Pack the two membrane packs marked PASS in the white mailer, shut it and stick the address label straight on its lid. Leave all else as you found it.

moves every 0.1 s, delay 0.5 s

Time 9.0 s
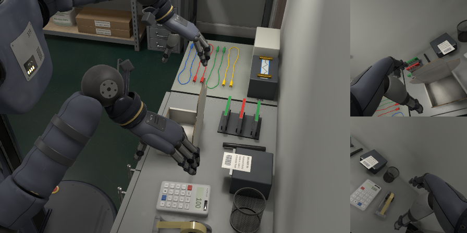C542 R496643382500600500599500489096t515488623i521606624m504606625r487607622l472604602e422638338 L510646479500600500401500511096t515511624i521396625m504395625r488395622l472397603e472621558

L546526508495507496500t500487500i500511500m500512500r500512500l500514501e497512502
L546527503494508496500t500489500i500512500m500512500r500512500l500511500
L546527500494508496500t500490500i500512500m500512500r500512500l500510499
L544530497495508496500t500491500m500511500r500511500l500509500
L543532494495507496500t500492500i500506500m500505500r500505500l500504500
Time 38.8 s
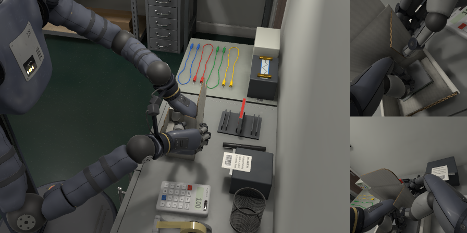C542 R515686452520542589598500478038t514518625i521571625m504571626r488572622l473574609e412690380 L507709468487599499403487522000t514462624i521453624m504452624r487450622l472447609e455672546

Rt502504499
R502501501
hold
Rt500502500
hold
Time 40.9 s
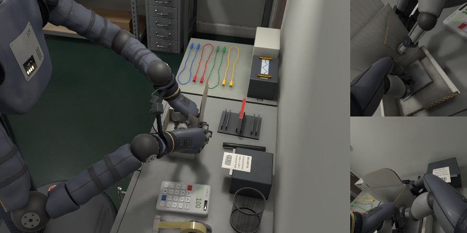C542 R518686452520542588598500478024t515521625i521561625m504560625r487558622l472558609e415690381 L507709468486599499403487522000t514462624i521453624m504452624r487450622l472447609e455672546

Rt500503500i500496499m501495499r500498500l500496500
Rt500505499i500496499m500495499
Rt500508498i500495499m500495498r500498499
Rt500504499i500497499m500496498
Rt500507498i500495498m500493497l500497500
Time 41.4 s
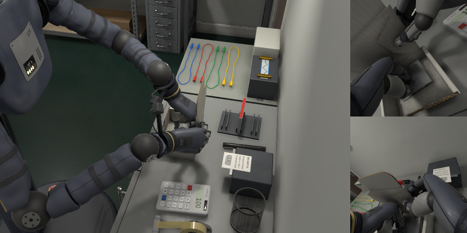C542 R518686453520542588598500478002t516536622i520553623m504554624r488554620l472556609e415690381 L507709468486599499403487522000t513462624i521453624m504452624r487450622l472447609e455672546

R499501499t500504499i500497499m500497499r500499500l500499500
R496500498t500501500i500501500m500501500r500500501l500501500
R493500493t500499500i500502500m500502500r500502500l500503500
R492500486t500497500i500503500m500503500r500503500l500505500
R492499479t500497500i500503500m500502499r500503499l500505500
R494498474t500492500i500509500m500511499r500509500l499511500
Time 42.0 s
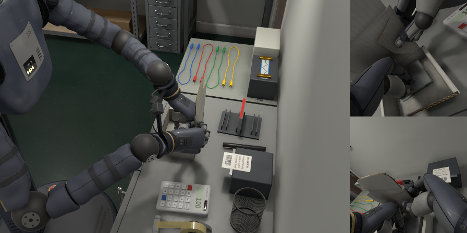C542 R518686452520542589598500478003t515535623i521552624m503553625r488554620l472551609e415690381 L507709468486599499403487522000t513462624i521453624m504452624r487450622l472447609e455672546

R497496475t500489501i500515500m501516499r500510500l500516500
R498493481t500493501m500513500r500511500
R499493489i500507501m500505501r500507500l501510500
R500496496
Rm500499500
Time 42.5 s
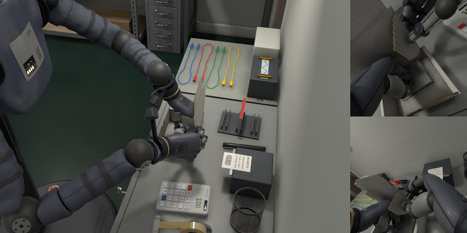C542 R514685444520542588598500478015t515530623i521559625m504560625r488560621l472558609e410689374 L507709468487599499403487522000t513462624i521453624m504452624r487450622l472447609e455672546

hold
hold
R495489502495500501500t500505500i500494500m500495500r500496500l500496500 L496495501500500499500t500498499i501492502m500497501r500498500l500499501
R489477506490501502500 L493485502501500497500t500506500i502485503m500489502r500491500l499491501
R483469514485501503500t500505500i500494500m500495500r500496500l500496500 L490474502500500492500t500516500i501479502m500483501r500482501l500485501
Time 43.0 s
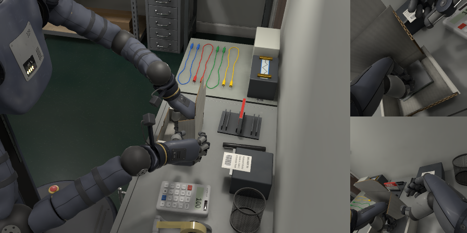C542 R513683439520542588598500478034t515523624i521572626m504572626r488571621l472574609e409687370 L507709468486599499403487522000t513462624i521453624m504452624r487450622l472447609e455672546

R479469522482500504500t500504500i500494500m500495500r500496500l500495500 L487470504499501488500t500518500i500478500m500481500r500481500l501483500
R480473528481500504500t500504500i500494500m500495500r500496500l500495500 L488472514496501490500t501512500i499484499m500486500r500488499
R482480532481500504500t500504500i500494500m500495500r500496500l500494500 L492475524491500496500i499493498m500493500r500495499l501494499
R484488534481500504500t500504500i500494500m500495500r500496500l500494500 L498479533488500501500
R486495534481500504500t500504500i500494500m500495500r500496500l500494500 L502483537486501503500t500500501e478484546
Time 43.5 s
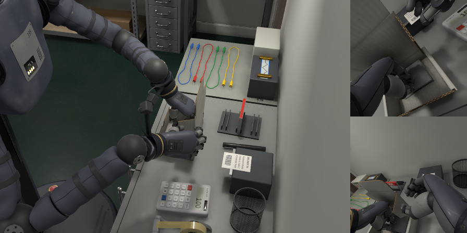C542 R510677440520551584597500477025t515527624i521566626m504567625r488568621l472571609e411686370 L506705469490599499403490522003t513464623i522446627m504445625r487444622l471442610e455672547

R489502532481500504500t500504500i500493500m500495500r500496500l500494500 L505485538486501504500l500499500
R492508530480500504500t500504500i500493499m500495500r500496500l500494500e534483528 L508485537486500504500t500499500
R496515527481500504500t500504500i500495499m500495500r500496500l500494500e533477521 L513487536486500504500
R499521523481501504500t500504500m500495500r500496500l500495500e531472514 L518489534485500504500t501499500i500501500
R503527518481501504500t499505500r500496500e526475514 L524491531485500504500
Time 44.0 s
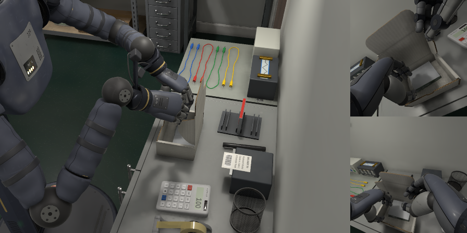C542 R500667457515579559597499477010t515533624i521557626m504559625r488561621l472561610e432680382 L502690481499599483403503523036t514480624i521428625m504429625r487429621l473427609e447668566

R506533513481500504500t499505500r500496500e518484518 L529493527486500504500
R509539508481500504500t500504498i500498499m500498499r500496500e510493519 L533496520486500504500
R512543504483500505500t502518492i499490496m501495497e505498519 L537497512486500504500
R515543499489500507500t504532483i498482491m501491495e501502512 L539500502486500504500
R515540496496500510500t503525489i498485494m501494497e498504505 L540501494486500503500
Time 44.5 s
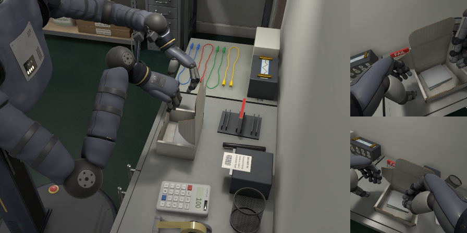C542 R498676469509596527597497476000t515538625i521551625m504551626r488555621l472553610e449669393 L510683499492590458403502523035t515478624i521428625m504429625r487429621l473426609e436658583

R514533494502500511500t502514494i499490496m500497498 L537502488486500503500
R512527494505500510500t501503498i499495498m500499500 L532502485488500503500
R508520496504500506500t500498500i500498499m499500500 L523502487491500503500
R503513499 L514501491495499501500
R501506500 L506501496498499500500
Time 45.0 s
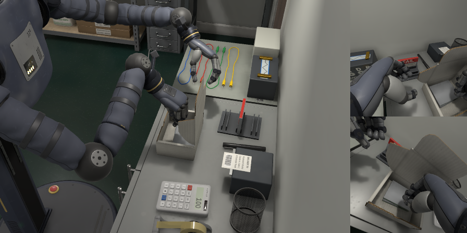C542 R503696470500600503597501477000t514545622i521551625m504549624r488551621l472553610e452667400 L527682503486577438403500523034t515478624i521429625m504429625r487429621l473426609e440659579

L501500499499500500500
L500500500
Rm501500500
hold
hold
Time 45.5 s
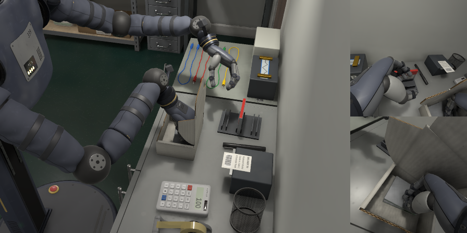C542 R507708468487599507596514477000t514542623i522551625m503549625r488551621l472553610e450670400 L540682497483565426403500523034t515478624i521429625m504429625r487429621l473426609e451664565

R499499500 L499500500
hold
R499499500
hold
hold
hold
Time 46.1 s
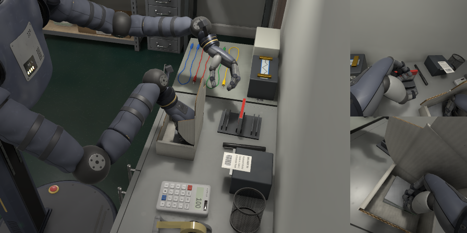C542 R507708468488599507596514477000t514542623i522551625m504550625r488551621l472553610e450670400 L540682497482564425403500523034t515478624i521429625m504429625r487429621l473426609e451664565

R500501500
R500503500
R500505500
R500506500t501502500
R499507500
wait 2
L497504491
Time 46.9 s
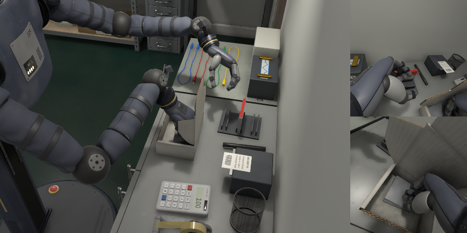C542 R507708468488599507596513477000t514541623i522550625m504550625r488551621l472553610e450670400 L540682497482564425403500523034t515478624i521429625m504429625r487429621l473426609e451664565

R498507499 L492508484
L487508486
Rt500502498 L484506493
L481504500
Rt500502499i500501500 L479502502
L478502497t500501500
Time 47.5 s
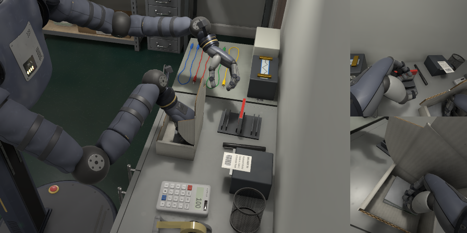C542 R507708468489599508597513477000t514541624i522549625m504549625r488551621l472553610e449670400 L539683494482564426403500523034t515478624i521429625m504429625r487429621l473426609e450666565

L479502493
L482502488t500504501
L485502483t500506501
L489501479t500507501
L493500477t501507501
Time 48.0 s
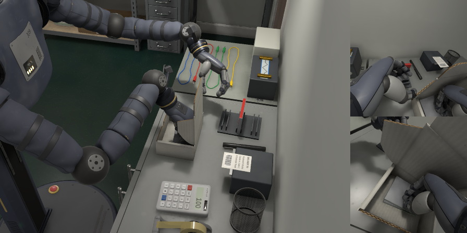C542 R507708468489599508597512477000t514541623i522549625m504549624r488551621l472553610e449670400 L529686492483564426403500523031t515475624i521429625m504429625r487429621l473426609e443668570

L499499478
L503499482
Ri500501501 L503499489
Lt502500500
Rt500502499 Lt502499500
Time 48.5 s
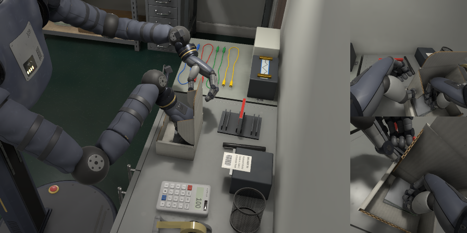C542 R507708468489599508597512477000t514541623i522550624m504549624r488551621l472553610e449670400 L521686485482564426403500523034t514478624i521429625m504429625r487429621l473426609e440670570

Lt503498500
Rt500502499 Lt503497500
Lt502497500
Lt501498500i500504500m500504500r500504500l500504500
L503501499t500499500i500505500m500505500r500505500
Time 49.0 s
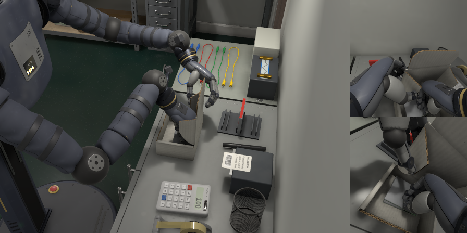C542 R507708468489599508597513477000t514540623i522549625m504549625r488551621l472553610e449670400 L521685479482564426403500523037t514481625i521429625m504429625r487429621l473426609e443670567

L504501499m500505500r500505500l500504500
L504501499i500505500m500505500r500505500l500505500
L504500499i500505500m500505500r500505500l500505500
Li500505500m500505500r500505500l500505500
Li500505500m500505500r500505500l500505500
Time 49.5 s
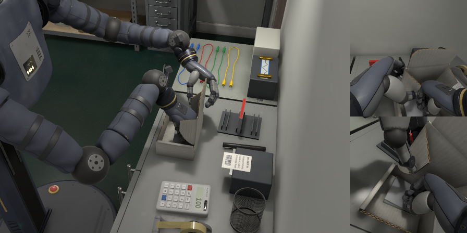C542 R507708468489599508597513477000t514540623i522549625m504549625r488551621l472553610e449670400 L521685479482564425403500523034t515480625i521431625m504431625r487431622l473428609e443670567

Lt500495500i500501500m500501500r500505500l500506500
Lt501487498i499503499m500501499
Rt500502499 Lt502480495i499506497m500502498
Lt503478494i499510497m500505498r501504499
Lt502485496i500509497m500504498r501506498
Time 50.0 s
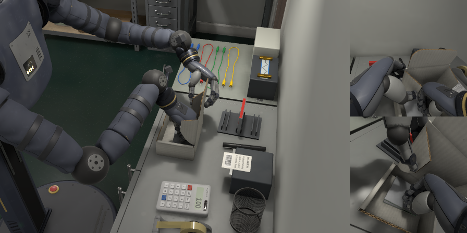C542 R507708468489599508597513477000t514540623i521549625m504549624r488551621l472553610e449670400 L523685478482564426403500523028t515481625i521437626m504438626r487438622l473435609e444670566

Lt501490498i500511497m500506499r501506497l500503500
Lt499498500i500506499m500503500r501504498l500504500
Lt499498500m500503500l500504500
Lt499496500i500505499m500502500l500504500
Li500506498m500503499
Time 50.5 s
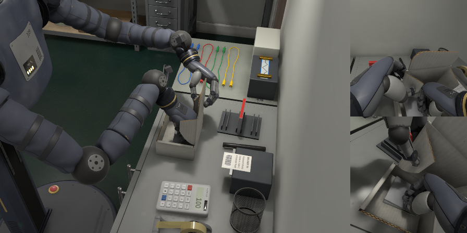C542 R507708468489599508597513477000t514540623i521549625m504549624r488551621l472553610e449670400 L523685478482564426403500523008t516465622i520442624m504441624r487442622l472441609e444670566

Lt500494498l500503500
Lt500493498i499506498m500504499
Ll500502500
hold
L501501500i500507498m501504499
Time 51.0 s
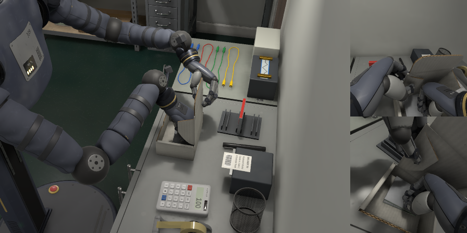C542 R507708468489599508597513477000t514540623i521549625m504549624r488551621l472553610e449670400 L523685478482564425403500523003t516464623i521447624m504445624r488445620l472446609e444670566

L501502500m501505498
Lt499492498l500501500
Lt499491498m500505498
Lt499489497i499508497
Lt500487495m500506497
L500501501t500493498i499504498m500503498
L498501504t500501500i501500500m501500500r500501500
L497501509t500502500i500498500m500498500r500498500l500498500
L498501517t500504500i500498500m500498500r500497500l500496500
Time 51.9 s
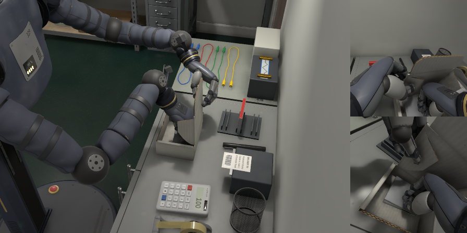C542 R507708468489599508597513477000t514540623i521549625m504549624r488551621l472553610e449670400 L523685478483564425403501523001t516464624i521448625m504447625r488446620l472450609e444670566

R499507499 L502499523t500503500i500498499m500498499r500497499l500495500e494492513
L506498526t500507500i500492499m500491499r500491501l500487500e496491513
L508495524t500511501i500485499m500486499r500489501l500483500
L507493518t500508500r499488501
L504492511t500504500i499493500m500494500l501491500
Ll500495500
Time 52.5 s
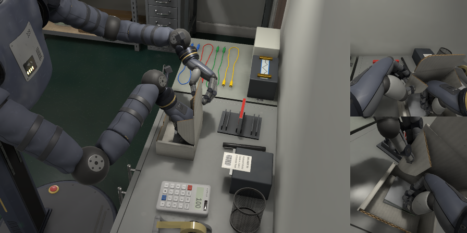C542 R507708469489599508597512477000t514540623i521549625m504549624r488551621l472553610e449670400 L523685484483564425403500523011t515468624i522442626m504442626r488443620l472446609e441669570

hold
hold
Lr500499500
hold
R498505500t501501500i501503501l500501500 L501499500t500497500i500503500m500503500r500503500l500502500
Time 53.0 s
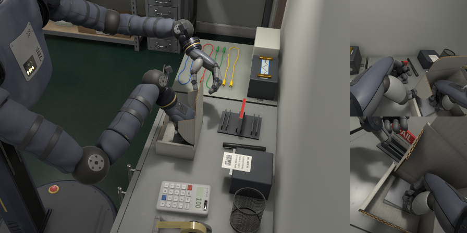C542 R507708468489599508597513477000t514540623i521548625m504549624r488551621l472553610e449670400 L525682493483564425403500523034t515478624i521428625m504429625r487429621l472428610e441666573

R495494501498500499500t500491502i502514504m499512503r499511503l498510502 L501493500502499498500t500495500i500501500m500501500
R491481503497500496500t500470503i503533505m499528504r499527503l498528502 L500484500505498496500t501483496i500507499m500504499
R485469505496500490500t500458501i501542501m500543501r499537501l500536498 L498474499508498494500t500498500i500501500m500501500
R476465504496499487500t501466499i499530498m500533498r501534498l501528496 L497467497510498492500t501488497i500507499m500504499
R465472497503500490500i498520497r501521497e494504484 L496464493510498491500t499508502i500498501m499500501
R459481487512501495500i498514497m500508498l502508497e483512470 L496464489510498491500
R465489472517501497500i499511497l502506498e472515454 L495466484511497491500
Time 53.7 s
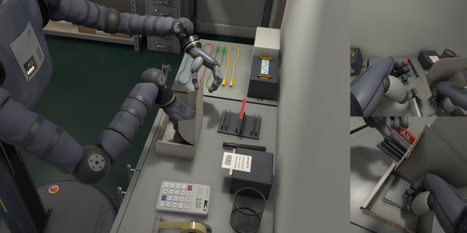C542 R506705469491599505597510477017t514530625i524564629m504561627r487562624l470564612e450670400 L525679493485567427402502522025t516471623i521431625m505431625r487431621l472428610e441664574

R476493460518501498500e465513443 L494468478511497491500m500499500
R490498457518501498500t500501500l500502499e461507440 L493474474511498491500
R502503460518501498500i500503498 L493480471511498492500
R510506468518501497500i500503498 L493487471511498492500
R514508476518501497500i500504498 L493494472511498491500
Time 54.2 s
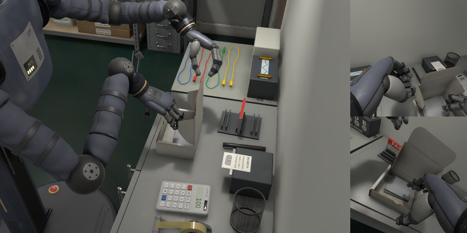C542 R491692467506599514597497477084t515496624i522595627m504595625r487596622l472594607e447671394 L524663490498579439403513519025t515473624i521432625m504432625r487432621l472429610e445658576

R516508484518501497500i500504498 L493499475510497491500
R516509489517501497500i500504498 L494502478510497491500
R516509495517501497500i500504498 L495504482510498491500
R516509498517501497500i500504498 L496506485510498492500
R513508500515501497500i500504498 L497505490508498494500
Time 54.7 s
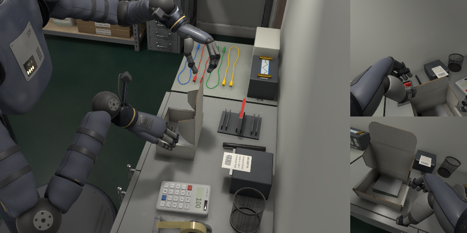C542 R490693447512587548597501474084t515497624i521595627m504597625r487597622l473595607e423675362 L521653475516590459405526519028t515474624i521432625m504432625r487432621l472429610e459654564

R509506501511501498500i500504498 L497503494505499496500
R504503501i500505498 L498502497503500498500
L499501500501500499500
hold
L500500500
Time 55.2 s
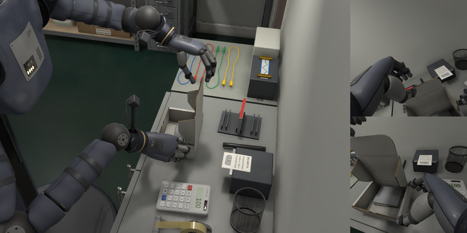C542 R499696445517568571596504474084t515497624i521595627m504597625r487597622l473595607e413676358 L519655467531592476409536520028t515474624i521432625m504432625r487432621l472429610e464655554

R500500500 L500501500
R500502502 L500506500
R501503503 L501511500
R500504503 L501514500
R500504502 L500513500
R500505501 L499512500
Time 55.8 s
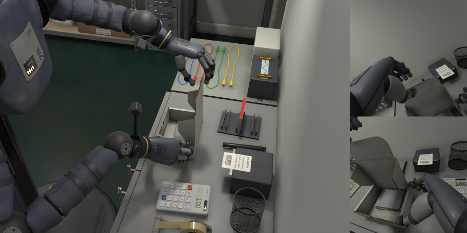C542 R500697446518565574596504473084t515497624i521596627m504597625r487597622l473596607e412677358 L519655466534592478410538521028t515474624i521432625m504432625r487432621l472429610e464655553

R500504500 L500510500
hold
R500501500
hold
L499500500
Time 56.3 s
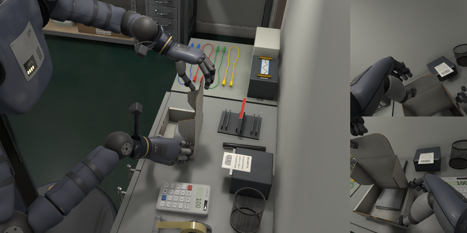C542 R500699447518565574596504473084t515497624i521596627m504597625r487597622l473596607e412678360 L519661466533592478410538521028t515474624i521432625m504432625r487432621l472429610e462659554

Ri501505497
R500503500
R500505500i500502498
R500506500i500498499
R500506500i499497500
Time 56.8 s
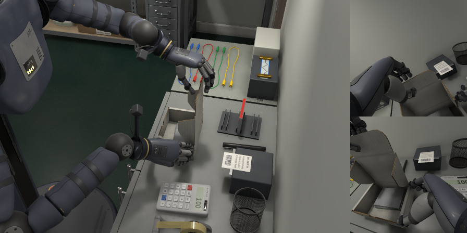C542 R500700447518565574596504473084t515497624i521596627m504597625r487597622l473596607e412679360 L519663466533592478410538521028t515474624i521432625m504432625r487432621l472429610e462659554

Ri498496500
Rt498501501i497496501
Ri497496501
Ri497495501
R499506500t497502500i497495501 Lt500496500i500504500m500504500r500503500l501504500
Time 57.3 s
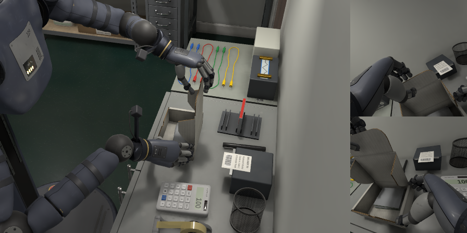C542 R500701447518564574596503473086t516496624i523599624m504597625r487597622l473596607e412679360 L519663466534592478410538521028t515474624i521432625m504432625r487432621l472429610e461659554

R499507500i496495501 Lt500495500i500505500m500505500r500504500l501505500
R499508501i496494501 Li500505500m500505500r500504500l500505500
R499509501t496503500 Lt500496500i500505500m500505500r500504500l500505500
Ri496494501 Lt500497500i500505500m500505500r500504500l500506500
Ri495493501 Lt500497500i500505500m500505500r500504500l500506500
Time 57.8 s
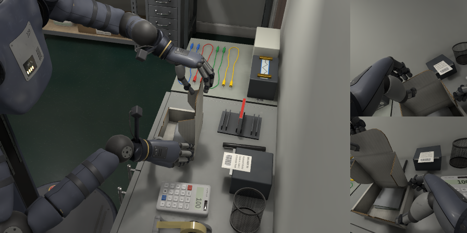C542 R500701447518564575596503474086t517496625i523598625m504597625r487597622l473596607e412679360 L519663466533592478410538521026t515474624i521432625m504432625r487432621l472429610e461659554

Rt495503500 Lt500496500i500506500m500505500r500504500l500506500
Rt495504500 Lt500496500i500506500m500505500r500504500l500506500
R499510500i495492501 Lt500496500i500506500m500505500r500504500l500506500
Rt495504500 Lt500496500i500506500m500505500r500504500l500505499
Lt500496500m500504500r500504500l500502499
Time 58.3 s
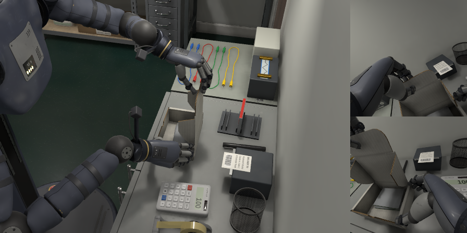C542 R500701447519564575596503474086t517496624i522598625m504597625r487597622l473596607e411679360 L518663466534592478410538521013t515468624i521440626m504440625r487438621l472438610e461659554

Rt494505500i495491501 Lt500497499i500503499m500500499r500509500l501502499
Lt501491497i500505498m500500499l501501500
Rt494505501 Lt501486494i499507496m501502498
Ri495490501 Lr501503499
Rt493506501 Lt501485495i499508497m500503499r501504498
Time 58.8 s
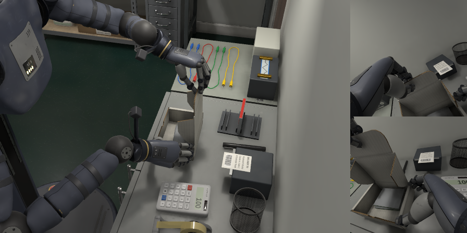C542 R500701447519564575596502474086t516496624i522598625m504597625r487597622l473596607e411679360 L518663466534592478410538521001t515464625i521448626m504448626r487445621l472445609e461659554

hold
Ll500502499
Ri495490501 L501501501500500499500
Rt493506500 L499501501499500495500
L496502502498500491500e491506509
